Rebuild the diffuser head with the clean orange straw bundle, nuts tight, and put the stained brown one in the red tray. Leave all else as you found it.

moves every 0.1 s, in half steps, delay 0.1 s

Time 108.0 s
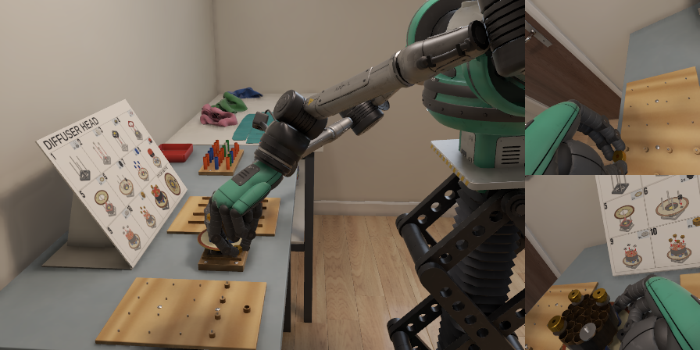C520 R478604460492550414400499509034t517512625i516579625m506544572r490541564l479539558e566568558 L488586402500600500596499528007t515465624i524442625m507444624r490457556l478458551e572507352

Re500500497 L503558440499558502500e569564471
L502578457499540502500e528538492
L501586477499520502500t503488496m499503499e493514505
L501584493500506500500e473516511
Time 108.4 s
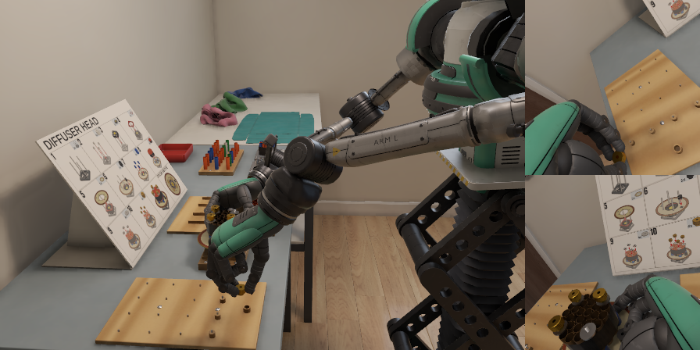C520 R478604460492550414400499509034t517512625i516579625m506544572r490541564l479539558e566568558 L489598390500600500600500492007t514466624i524443624m506444624r490457556l478458551e579516349

L502566501e477516509
L499544502e485514506
L499528502t501491497i498508497m500502499
L500520500t501495499i499505499m500501500
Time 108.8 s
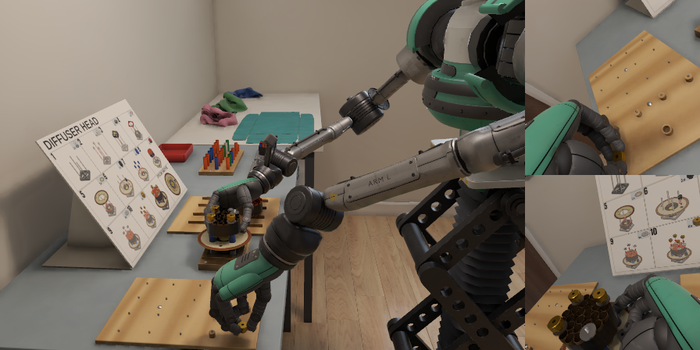C520 R478604460492549414400499509034t517512625i516579625m506544572r490541564l479539558e566568558 L489611390500600500600500491007t515465624i524442625m506444625r490457556l478458551e575519350

Lt500499500i500501500m500501500
Lt500501500i500499500m500499500
Lt500501500i500498500m500498500
Lt500501500m500497500
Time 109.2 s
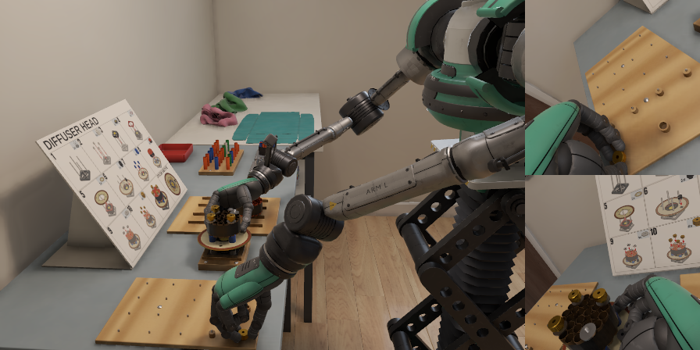C520 R478604460492550414400499509034t517512625i516579625m506544572r490541564l479539558e566568558 L489612390500600500600500491009t515467625i524441625m505444625r490457556l478458551e575519350

Lt500502500i500498500m500497500
Lt500506500i500493500m500492500r500501502l500501502
Lm500492500r500503504l501502503
Li500496500r500502506l501502506
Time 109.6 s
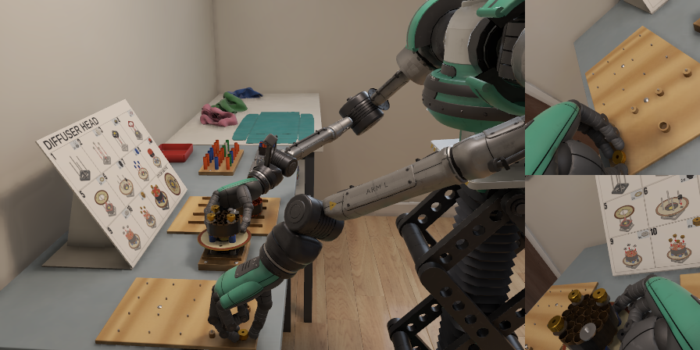C520 R478604460492550414400499509034t517512625i516579625m506544572r490541564l479539558e566568558 L489612390500600500600500491018t515470624i524436625m506438625r490458557l478459552e575519350

Li500499500m501497500r500501504l500501503
Lr500500502
Lr500500502l500500502
hold
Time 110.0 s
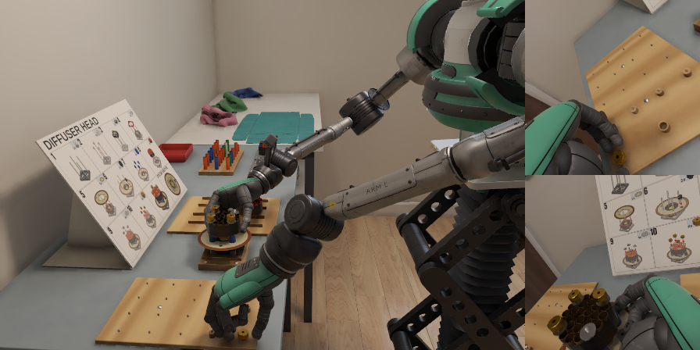C520 R478604460492550414400499509034t517512625i516579625m506544572r490541564l479539558e566568558 L489612390500600500600500491025t515473624i524434625m506433625r490459562l478460556e575519350

Lr500500502
Lr500500502l500500502
L499494502500502500500r500500502
L499480502r500500502
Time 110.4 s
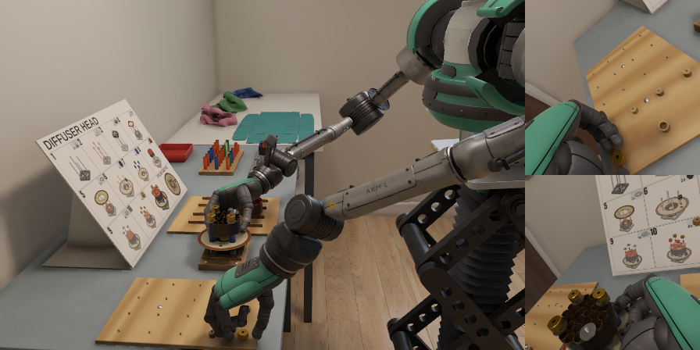C520 R478604460492550414400499509034t517512625i516579625m506544572r490541564l479539558e566568558 L489612390500600500600500491025t515473624i524434625m506433625r490459564l478460558e575519350

L497466503500512500500l501500501
L498454506500536500500
L495448512500556500500
L494446513500562500500
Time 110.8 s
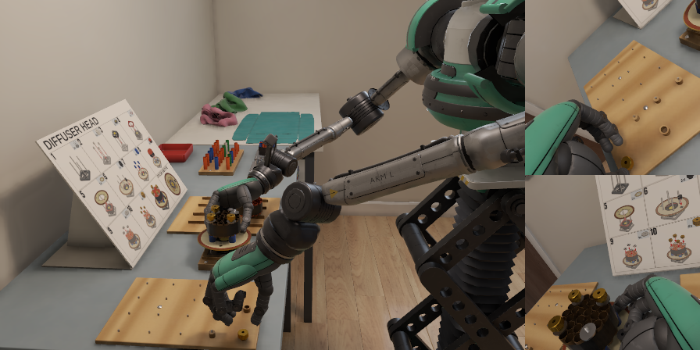C520 R478604460492550414400499509034t517512625i516579625m506544572r490541564l479539558e566568558 L489603392500600499595500469025t515473624i524434625m506433625r490459566l479460560e578518349

L494448516500564500500
L494450516500564500500
L494448526501574498500
L490442543501592498500
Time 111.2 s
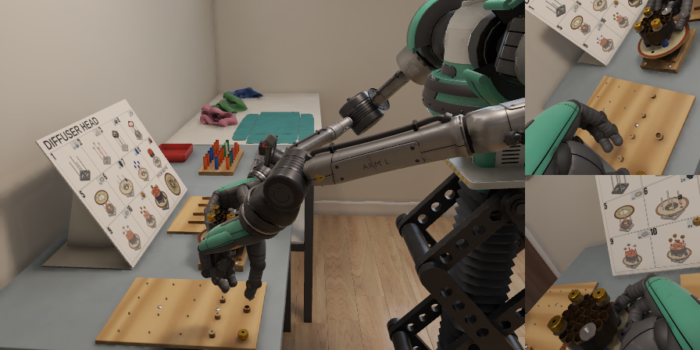C520 R478604460492550414400499509034t517512625i516579625m506544572r490541564l479539558e566568558 L488594394500600499575500434025t515473624i524434625m506433625r490459566l479460560e578517349

L486444566501600498500
L479460590500598500500
L476478606500588500500
L477492611501578498500
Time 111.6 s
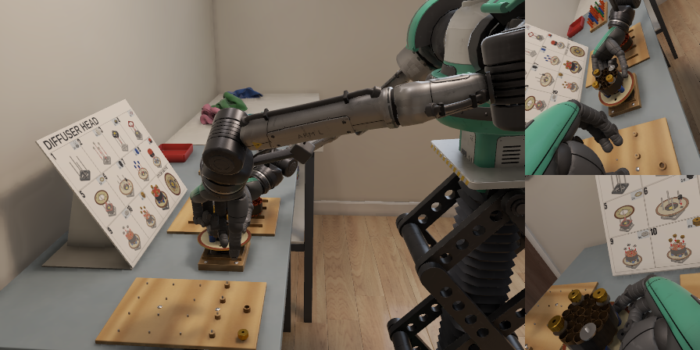C520 R478604460492550414400499509034t517512625i516579625m506544572r490541564l479539558e566568558 L484584412500600500510500400025t515473624i524434625m506433625r490459566l479460560e557515359

L477498611501570498500
L475502610500566500500e411508600
L475502610499566502500e412506617
L475500610499566502500e420510632
